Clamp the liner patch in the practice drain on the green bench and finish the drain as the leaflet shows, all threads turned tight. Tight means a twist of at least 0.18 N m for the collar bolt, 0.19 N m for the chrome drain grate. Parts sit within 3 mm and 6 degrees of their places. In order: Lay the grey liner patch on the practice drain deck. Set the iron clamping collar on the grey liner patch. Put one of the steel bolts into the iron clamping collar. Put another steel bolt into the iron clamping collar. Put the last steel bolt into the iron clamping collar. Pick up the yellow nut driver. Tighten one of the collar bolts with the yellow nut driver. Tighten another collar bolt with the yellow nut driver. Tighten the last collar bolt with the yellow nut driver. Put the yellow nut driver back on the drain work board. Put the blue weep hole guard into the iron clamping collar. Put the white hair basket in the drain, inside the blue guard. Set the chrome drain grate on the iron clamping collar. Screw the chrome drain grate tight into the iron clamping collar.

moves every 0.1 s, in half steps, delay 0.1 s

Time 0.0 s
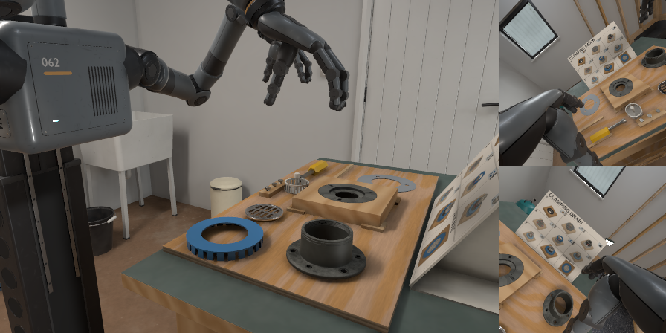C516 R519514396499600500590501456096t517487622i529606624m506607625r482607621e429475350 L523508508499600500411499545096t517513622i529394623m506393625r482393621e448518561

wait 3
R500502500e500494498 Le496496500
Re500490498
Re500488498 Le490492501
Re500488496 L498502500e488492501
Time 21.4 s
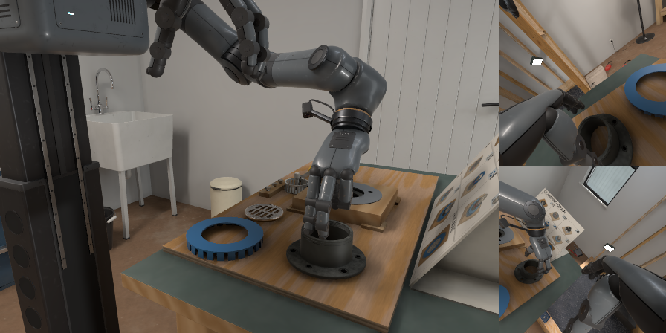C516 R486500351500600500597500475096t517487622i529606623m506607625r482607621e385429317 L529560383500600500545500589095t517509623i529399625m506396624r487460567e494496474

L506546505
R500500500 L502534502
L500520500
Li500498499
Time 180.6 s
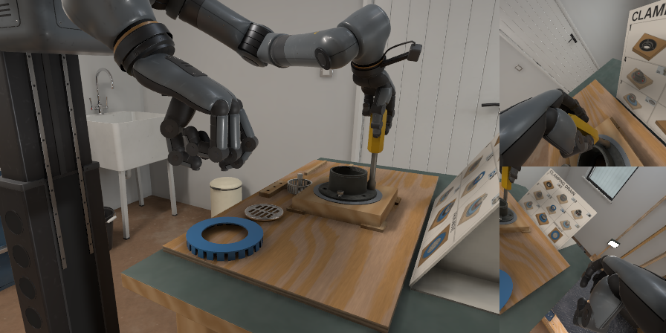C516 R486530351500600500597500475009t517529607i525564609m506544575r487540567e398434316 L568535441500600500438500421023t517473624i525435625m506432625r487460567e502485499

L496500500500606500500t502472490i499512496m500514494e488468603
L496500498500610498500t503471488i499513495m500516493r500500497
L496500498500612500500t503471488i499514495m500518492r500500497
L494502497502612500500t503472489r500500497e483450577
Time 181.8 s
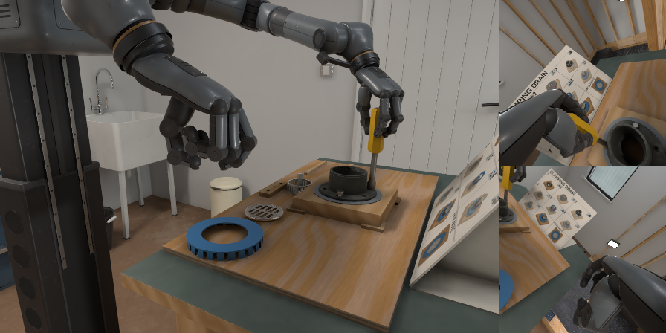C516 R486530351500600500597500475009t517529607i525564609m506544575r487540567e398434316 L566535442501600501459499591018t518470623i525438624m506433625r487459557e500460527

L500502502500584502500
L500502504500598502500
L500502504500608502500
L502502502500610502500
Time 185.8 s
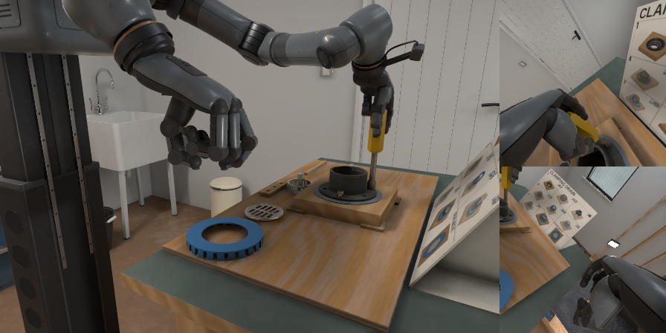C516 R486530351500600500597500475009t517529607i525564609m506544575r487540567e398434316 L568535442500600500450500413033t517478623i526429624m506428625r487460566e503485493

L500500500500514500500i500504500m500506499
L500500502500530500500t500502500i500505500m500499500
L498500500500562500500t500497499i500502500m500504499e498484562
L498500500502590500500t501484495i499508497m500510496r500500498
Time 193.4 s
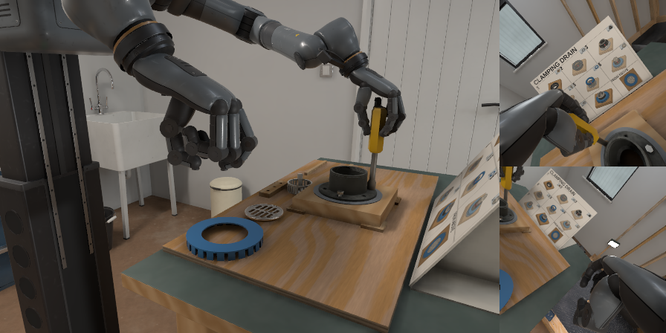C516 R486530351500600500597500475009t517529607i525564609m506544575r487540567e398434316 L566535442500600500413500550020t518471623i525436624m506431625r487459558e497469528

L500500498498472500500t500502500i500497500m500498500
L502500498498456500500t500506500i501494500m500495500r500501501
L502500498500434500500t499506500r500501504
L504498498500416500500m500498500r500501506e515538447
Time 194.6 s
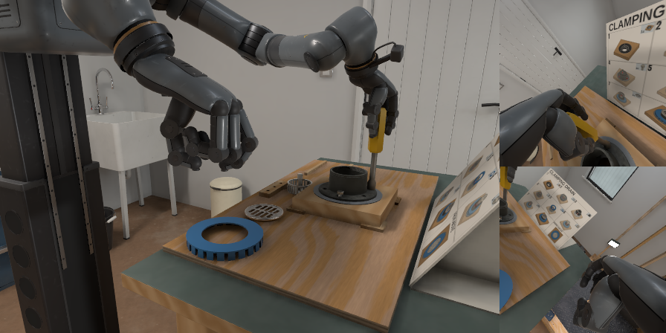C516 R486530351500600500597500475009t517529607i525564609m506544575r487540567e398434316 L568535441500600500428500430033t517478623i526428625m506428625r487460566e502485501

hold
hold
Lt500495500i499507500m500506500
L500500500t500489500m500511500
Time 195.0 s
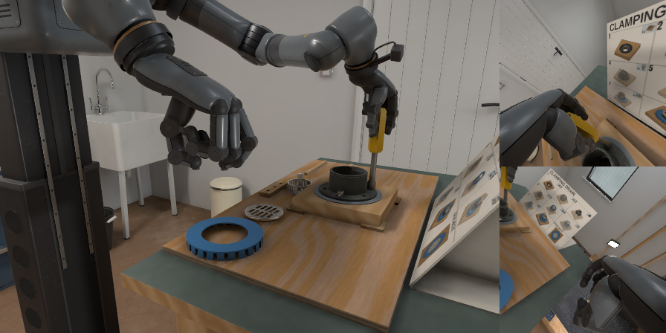C516 R486530351500600500597500475009t517529607i525564609m506544575r487540567e398434316 L568535441500600500428500430033t517478623i526428625m506428625r487460566e502485501

L500500500500504500500i499507499m500506499
L500500502500510500500t500501500i500504499m500501499
L498502502500522500500t501490497i499507498m500507497r500500499
L498500500500536500500t502478492i499511496m500514494r500500497
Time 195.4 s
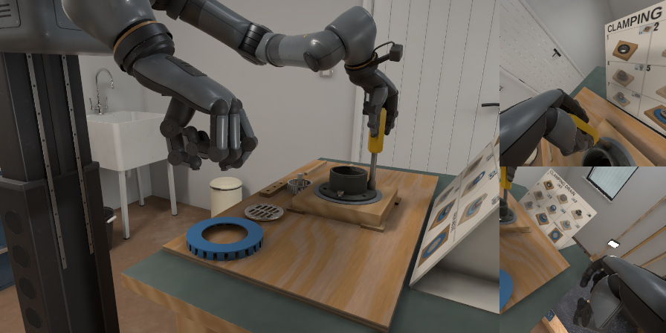C516 R486530351500600500597500475009t517529607i525564609m506544575r487540567e398434316 L568535441500600500425500434022t517474624i525436624m506433625r487460566e502484503

L498500500500562500500t503468487i499515495m500517493e492478562
L496500500500588500500t501476492i499510497m500514495r500500497
L494500499500602500500i499510497r500500497
L494500499500602500500t499475490i499513495m500515493r500500497e481456579
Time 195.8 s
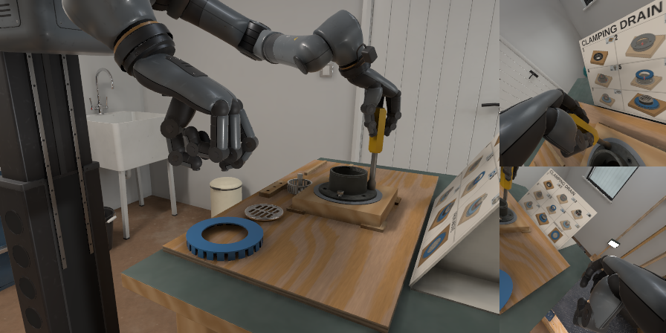C516 R486530351500600500597500475009t517529607i525564609m506544575r487540567e398434316 L567535441500600501402500480017t520471623i525438624m506434625r487460563e499479518

L494502501500604500500t498472489i499514495m500516493r500500497
L494502501500604500500t496473489m500515493r500500497
L494502501500598502500t494474490e499442532
L494504501500590502500i499513495r500499498e511436513
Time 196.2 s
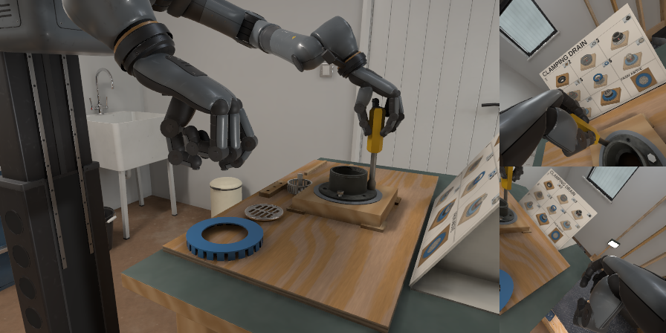C516 R486530351500600500597500475009t517529607i525564609m506544575r487540567e398434316 L566535442500600501414500551016t524470623i525438624m506435624r487460559e497468529

L496502502498568500500
L496502500498534500500t489475490m500513495r500499499
Lt491477490i499509497m500515494r500499499
L504502504
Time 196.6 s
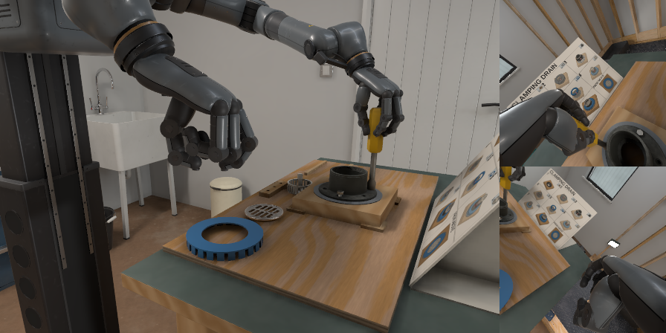C516 R486530351500600500597500475009t517529607i525564609m506544575r487540567e398434316 L565535441500600499439501579012t522468622i524444622m506435624r487458557e499462529

Lt491479492i500504499r500499499
L505502507502508498500
L505502507504524498500t490481492i500503499m500514494
L505502507504542498500t490482493
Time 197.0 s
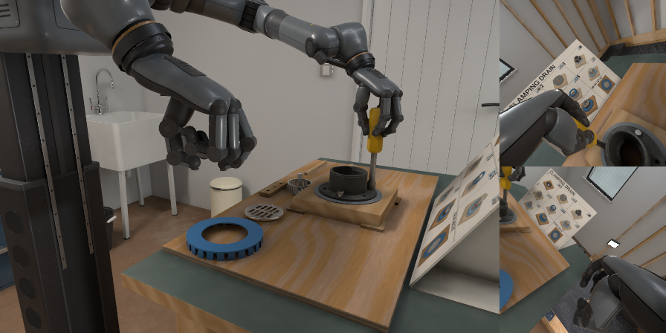C516 R486530351500600500597500475009t517529607i525564609m506544575r487540567e398434316 L565535441499600498441501581011t522467622i524444623m506435624r486457557e499461529

L505502509504558498500t488485494i500503499m500514495
L505502509504570496500t497485494i500504498m500512495
L507500509504580496500t496487495m500512496
L507500507502582496500t494489495
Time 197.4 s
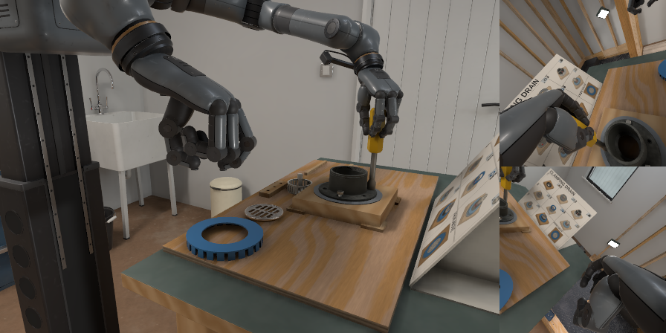C516 R486530351500600500597500475009t517529607i525564609m506544575r487540567e398434316 L565535442499600499482501598007t526462621i524443623m506435624r486457555e503462523

L504498502500556498500t493487495i499508498m500514495
hold
hold
hold
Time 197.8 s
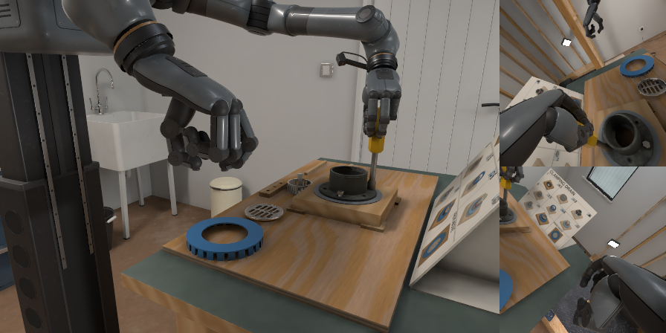C516 R486530351500600500597500475009t517529607i525564609m506544575r487540567e398434316 L565535443498600499513501599001t528457619i524444623m506435625r486457555e505465517

Lt494493498m500514496
Lt494499500i500501499m500509497r500500503
L508498503503498494500t493511503i501492501m500500499r500501504
L506498503503496494500t492519503i501486501m500494499r500503508
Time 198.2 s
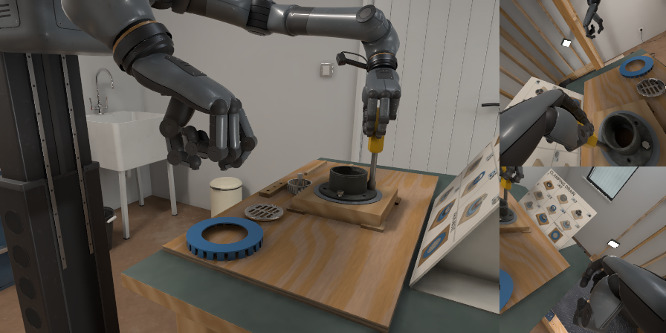C516 R486530351500600500597500475009t517529607i525564609m506544575r487540567e398434316 L565535443498600499513501599002t528458620i524444623m506435625r486458556e505465517

L504500502502492496500t491521503i501486501m500494499r500502510
L504500502502488498500t489522503i501491501m500495500r500500510
L500502498502474498500t490511501
L500500498502458498500t496502500m500499500r500499501e489478531
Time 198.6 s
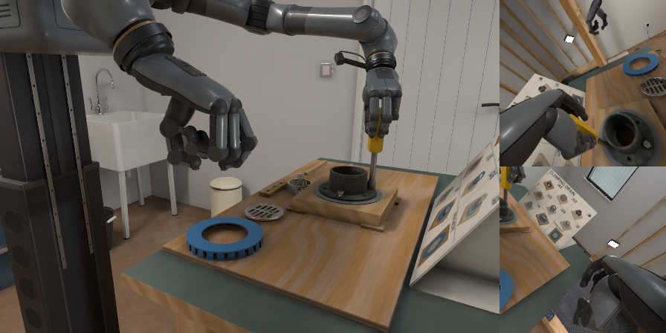C516 R486530351500600500597500475009t517529607i525564609m506544575r487540567e398434316 L566535443500600500505500600035t519480624i526428624m506428625r487460567e504463520

L498500498500444500500t499497500m500501500
L500498498500436498500i500501500m500501500r500500499
L498500498500432498500
L500500496498428500500e484506523
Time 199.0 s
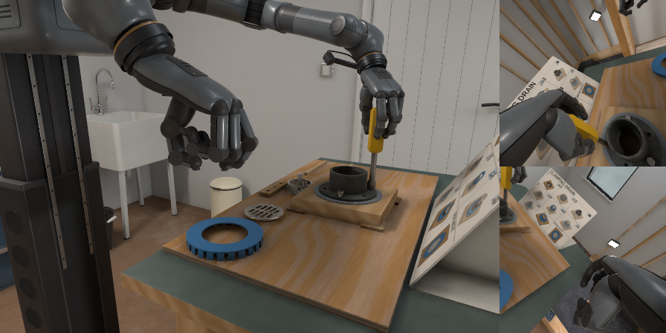C516 R486530351500600500597500475009t517529607i525564609m506544575r487540567e398434316 L566535443500600501464499593034t516479624i526428625m506428625r487459567e501458527

L502500496496428500500
L504498496498424498500
L504498496498412498500
L506498497498404500500
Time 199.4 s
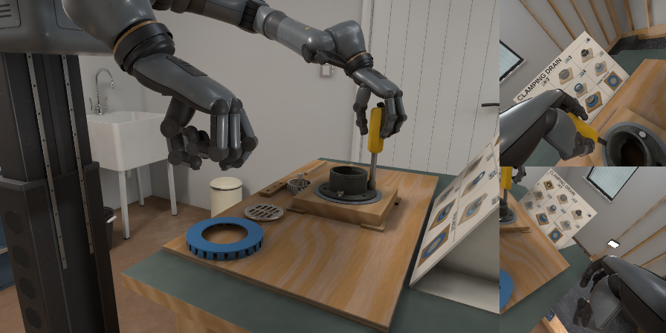C516 R486530351500600500597500475009t517529607i525564609m506544575r487540567e398434316 L566535442500600500426499567033t516478624i526429625m506428625r487459567e498463529

L506498499498400500500
L506498499500398500500
L506500501500398500500
L504500500500398500500e522538418
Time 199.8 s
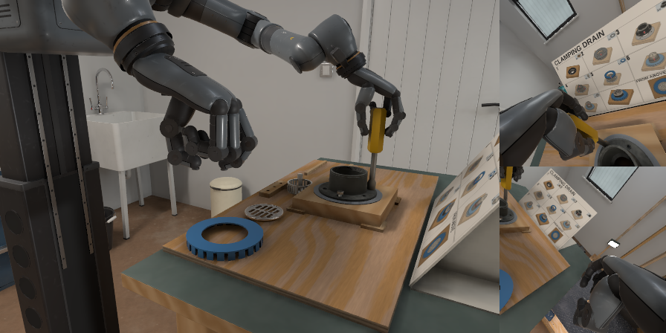C516 R486530351500600500597500475009t517529607i525564609m506544575r487540567e398434316 L567535441500600499400500493033t516478624i526429625m506428625r487459567e500477518

L504500500502398500500
L502498500502414500500
L498498500502452502500
L498500502
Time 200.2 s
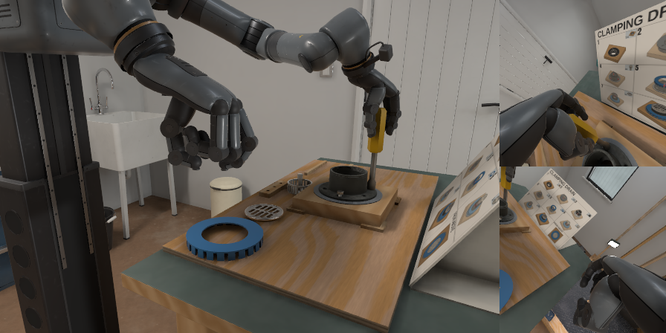C516 R486530351500600500597500475009t517529607i525564609m506544575r487540567e398434316 L568535441501600499425500434033t516478624i526429625m506428625r487459567e503482503

hold
hold
hold
hold
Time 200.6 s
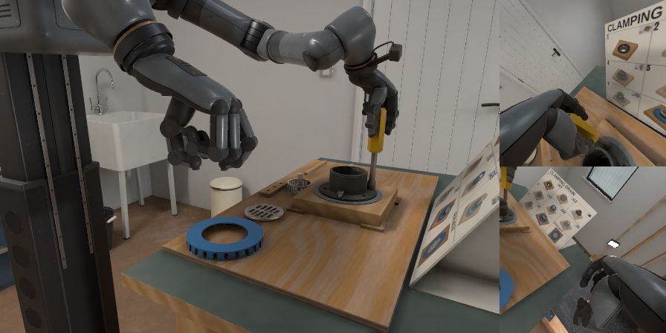C516 R486530351500600500597500475009t517529607i525564609m506544575r487540567e398434316 L568535441500600500427500432033t516478624i526429625m506428625r487459567e503482502

hold
hold
Lt500498500i500502500m500502500
Lt500492500i499507500m500507500
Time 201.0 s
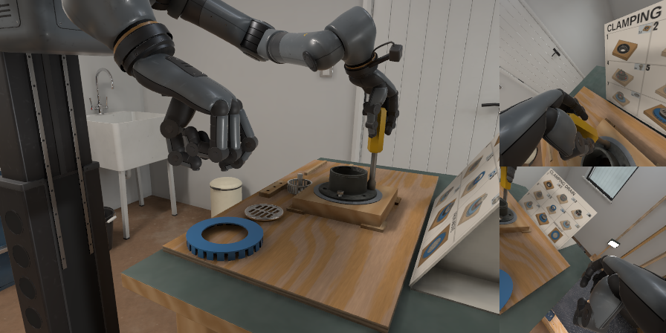C516 R486530351500600500597500475009t517529607i525564609m506544575r487540567e398434316 L568535441500600500427500432032t516478624i526429625m506429625r487459567e503482502

Lt500496500i500501500m500503500
Lt501488497i500506498m500506498r500500498
Lt502478493i499510497m500511496r500500497
Lt504468487i499516495m500516493
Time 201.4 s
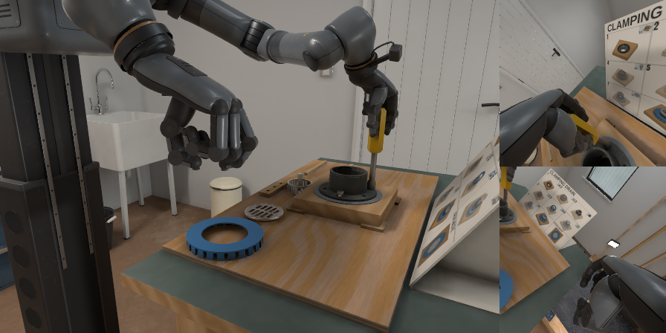C516 R486530351500600500597500475009t517529607i525564609m506544575r487540567e398434316 L568535441500600500427500432022t517472623i525434624m506432625r487459566e503482502

Lt503471489m500517493r500500497
Lt502476492i499510497m500516494r500500497
Lt502481494i499508498m500514495
Lr500500497
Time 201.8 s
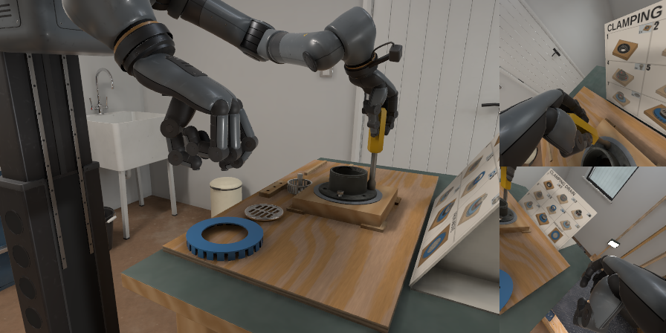C516 R486530351500600500597500475009t517529607i525564609m506544575r487540567e398434316 L568535441500600500427500432019t517470623i525437623m506432625r487459562e503482502

hold
hold
L500498500r500499497
L498484502
L498464504500504500500
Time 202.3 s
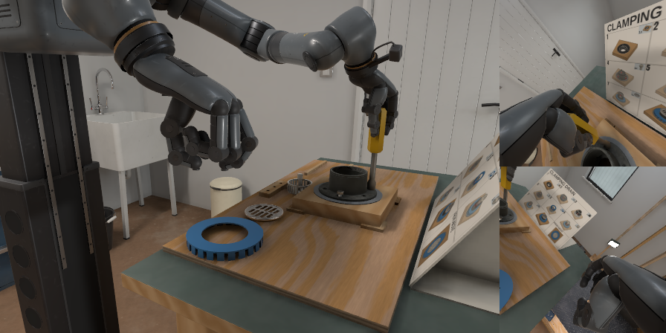C516 R486530351500600500597500475009t517529607i525564609m506544575r487540567e398434316 L568535441500600500427500432019t517470623i525437624m506432625r487459558e503482503

L492436517494520501500e502470548
L487418533486540505500t502479492r500499499e490456589
L479440556475562508500t502475491i499510497m500516494e459452635
L473478574467584507500t502472489i499512496m500517493e427444662
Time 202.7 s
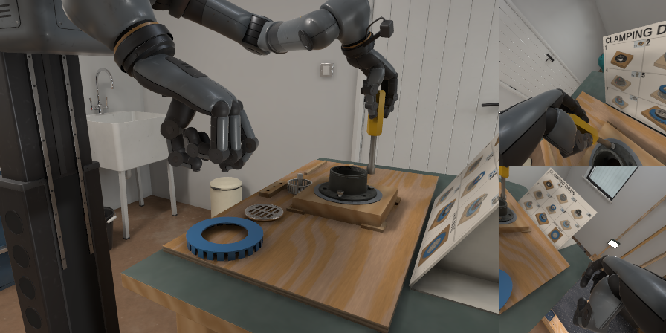C516 R486530350500600500597500475009t517529607i525564609m506544575r487540567e398434316 L566521445497600493414494449019t517470623i525437624m506432625r487458557e500474520

L469504579461594506500t503471488m500518492
L469510577459596506500
L474526562464582503500
L483544549470566499500
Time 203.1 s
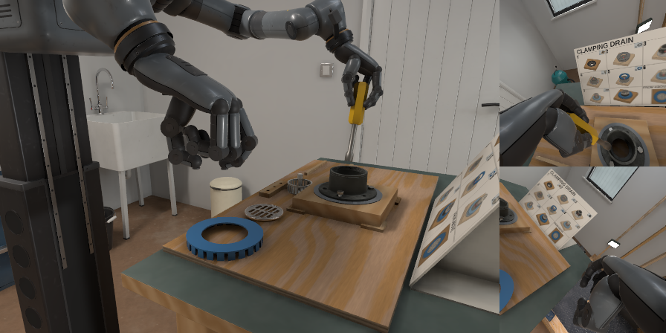C516 R486530351500600500597500475009t517529607i525564609m506544575r487540567e398434316 L559521459482595475402484507018t516470623i525437624m506432625r486457556e486463543

L491552531478544498500t503473489
L498550520484524499500
L499534512492510499500
L499514506498504500500t503474490i499511496
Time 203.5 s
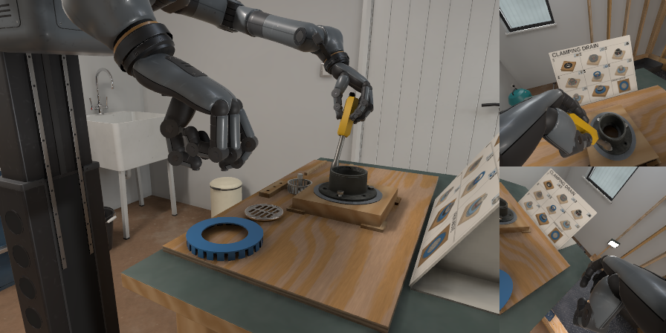C516 R486530351500600500597500475009t517529607i525564609m506544575r487540567e398434316 L557531466473590466410490543018t516470623i525437624m506432625r486457556e480460548

L498500502
hold
hold
hold
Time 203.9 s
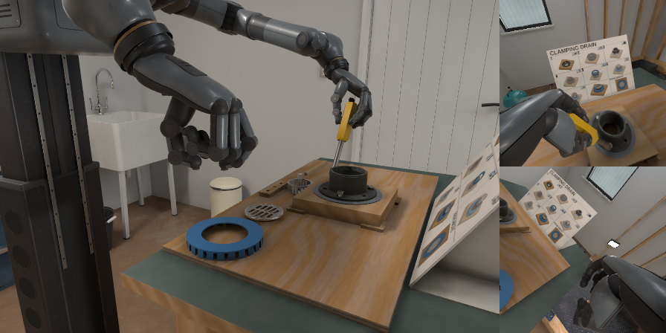C516 R486530351500600500597500475009t517529607i525564609m506544575r487540567e398434316 L556532467473590466411490545018t516470623i525437624m506432625r486457556e480461547

hold
hold
hold
hold
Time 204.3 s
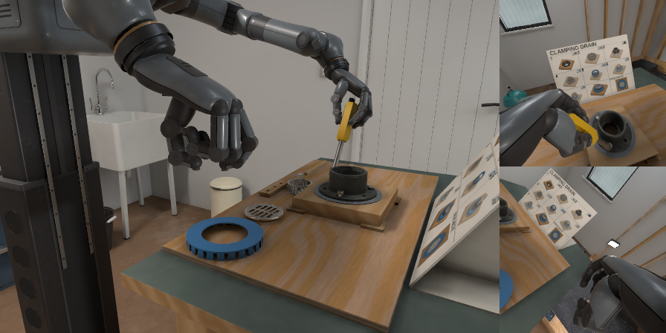C516 R486530351500600500597500475009t517529607i525564609m506544575r487540567e398434316 L557533467473590466411490545018t516470623i525437624m506432625r486457556e480461547

L498504498498504498500t503475491m500517493
L498508496496506498500
L498508498496506498500
L500506498496506498500
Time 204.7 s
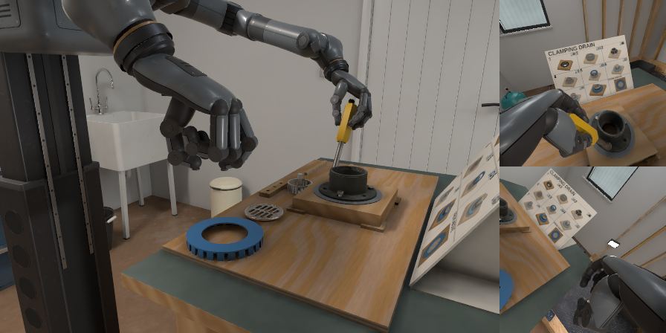C516 R486530351500600500597500475009t517529607i525564609m506544575r487540567e398434316 L556534467473590465412492547018t516470623i525438624m506432625r486457556e480462547

L496500496496504500500
L492496495496502502500
L488496499496502502500
L490498503496504502500e498490504
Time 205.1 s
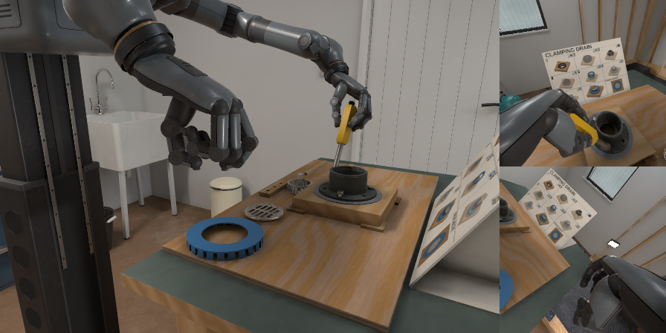C516 R486530351500600500597500475009t517529607i525564609m506544575r487540567e398434316 L555534466472589463414493550018t516470623i525438623m506432625r486457556e480463547

L502498496
L515498487498504500500
L503496486503504494500
L485492489509502491500
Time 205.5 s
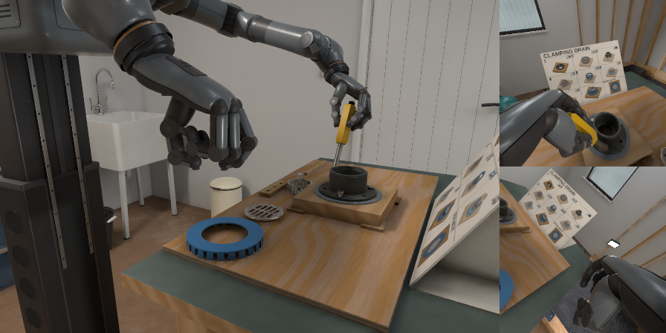C516 R486530351500600500597500475009t517529607i525564609m506544575r487540567e398434316 L556534465471588462415494552018t516470623i525438623m506433624r486457556e481464546

L469490485517496488500
L466490477521490488500t504474490
L475492466523482488500
L487494463521480488500
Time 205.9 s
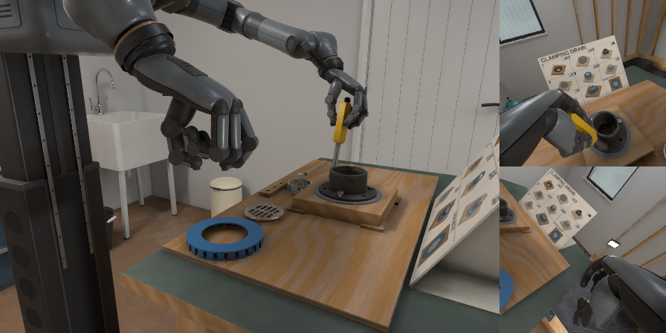C516 R486530351500600500597500475009t517529607i525564609m506544575r487540567e398434316 L551532462479594472413495550018t516470623i525438623m506433624r486457556e480459548

L487496471513508485500
L480500480510534483500
L483500486511520487500
L487500489511494491500
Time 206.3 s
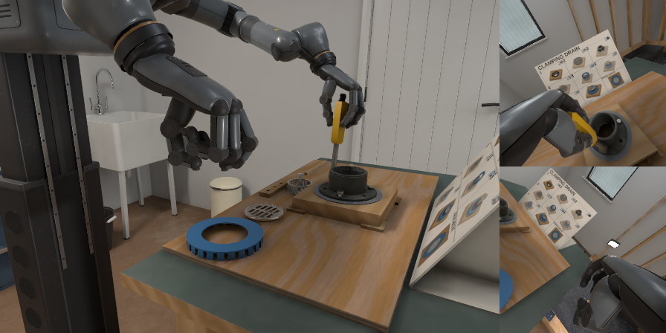C516 R486530351500600500597500475009t517529607i525564609m506544575r487540567e398434316 L548532456489598486417499555018t516470623i525438623m506433624r486457556e481463547

L493502491513486491500
L495504493513492489500t503476491i499509497m500516494
L497504494511498489500t503482494i500506498m500513495
L498504496511500491500
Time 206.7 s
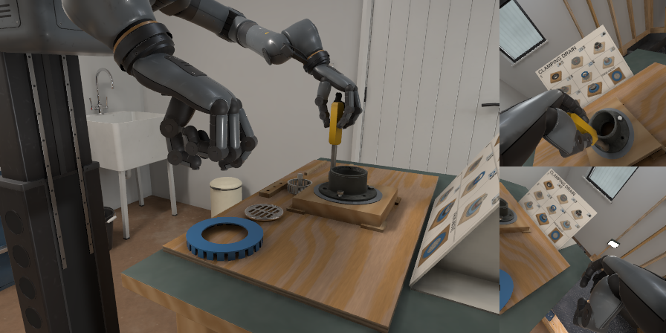C516 R486530351500600500597500475009t517529607i525564609m506544575r487540567e398434316 L546533454497600495413500550018t516470623i525438623m506433624r486457556e481468545

hold
L500500500502500498500
hold
hold
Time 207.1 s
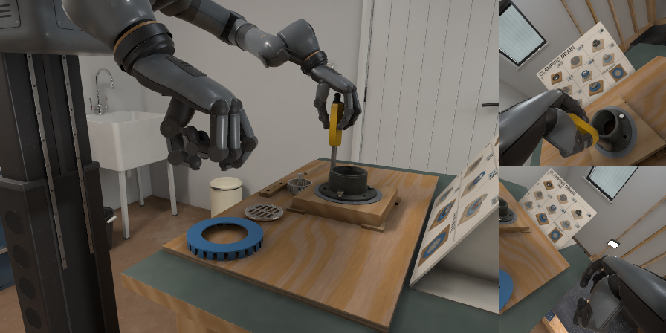C516 R486530351500600500597500475009t517529607i525564609m506544575r487540567e398434316 L546533454500600499413500550019t517470623i525437623m506433625r486457556e482469544

L500498500500516498500t502481494i500507498
L498500500500534500500
L496502500500554500500t502479493i499508497m500514494e512450503
L496504502502568500500t502476492i499510497m500516493
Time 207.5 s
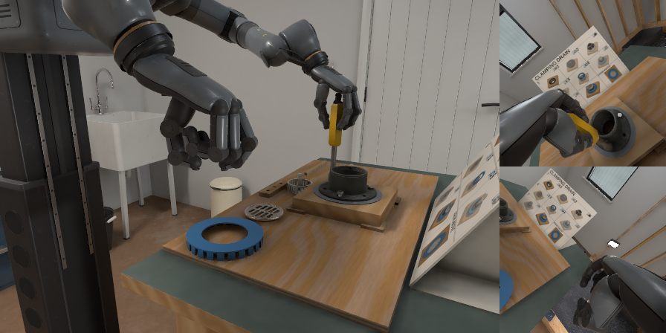C516 R486530351500600500597500475009t517529607i525564609m506544575r487540567e398434316 L546533454500600499423500564019t517470623i525437623m506433625r486457556e483463545

L498502504502572500500t503472489i499512496m500518492
L498502504500572500500
L498502504500570502500
L498502502500574502500
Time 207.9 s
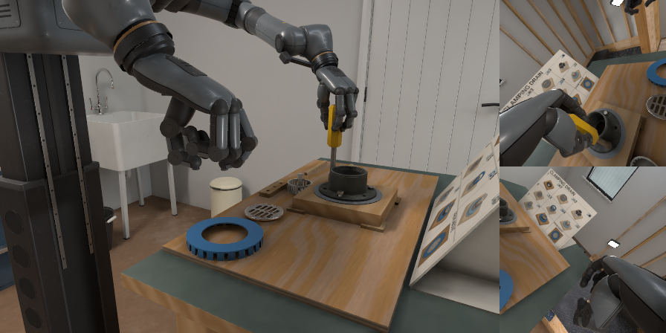C516 R486530351500600500597500475009t517529607i525564609m506544575r487540567e398434316 L546534455500600500459500591018t517470623i525438623m506433624r486457556e486456544

L498500500500584502500
L498500502500592500500
L498500502500600500500
L500500502502604500500
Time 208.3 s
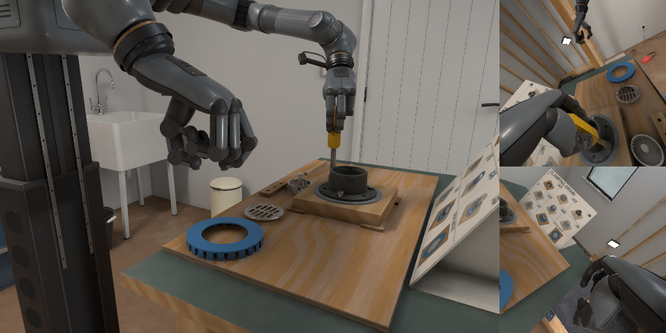C516 R486530351500600500597500475009t517529607i525564609m506544575r487540567e398434316 L546534455500600500525500597018t517470623i525438623m506433624r486457556e495463534

L500500502502604502500e552526416
L500500502502606502500
L502500500502606500500e544502414
L502498500504598500500t502473489
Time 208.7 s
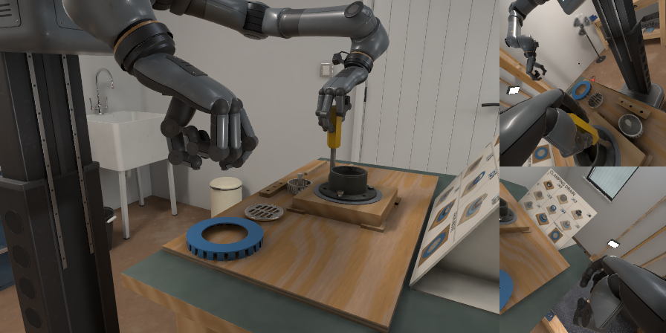C516 R486530351500600500597500475009t517529607i525564609m506544575r487540567e398434316 L546534456500600500585501552018t517470623i525438623m506433624r486457556e505467517

L500498500504562500500
L498498500502522500500
hold
Lt501480494i500508498m500515494
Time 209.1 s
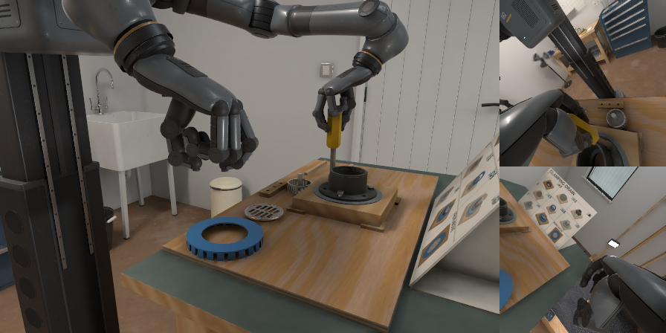C516 R486530350500600500597500475009t517529607i525564609m506544575r487540567e398434316 L546534456500600501598500518018t517470623i525438623m506433625r486457556e507467510

Lt501485496i500506499m500511496
Lt500495499i500502500m500504499
L498500498500496502500t500500499i500499500m500499500
L498500500500492502500t500500499m500499500
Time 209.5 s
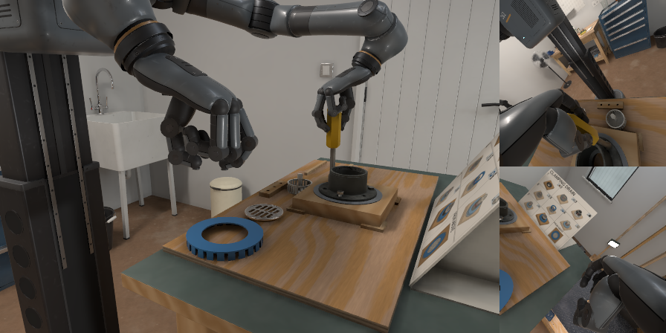C516 R486530351500600500597500475009t517529607i525564609m506544575r487540567e398434316 L546534456500600501598500518020t516472623i525438624m506432625r486457556e507467511

L500500502500486500500t500501500i500498500m500498500
L500500502500472500500t500501500i500497500m500498500
L498500500498456500500t501505500i501495500m500496499r500501502
L496502500498432500500t501505500i501494500r500501505e477492556
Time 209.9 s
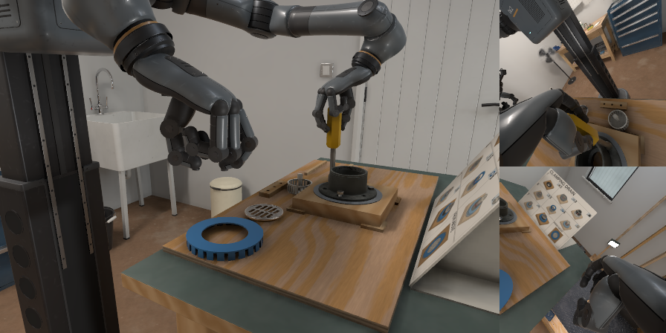C516 R486530351500600500597500475009t517529607i525564609m506544575r487540567e398434316 L546534456499600501594501534025t516474623i525435624m506430625r486457556e505467515

L496502500498408500500m500499500r500502506
L496500500498398500500i500497501r500502506
L496500498498396500500r500501505e452468582
L498500498498394498500t500500501m500501500r500500504
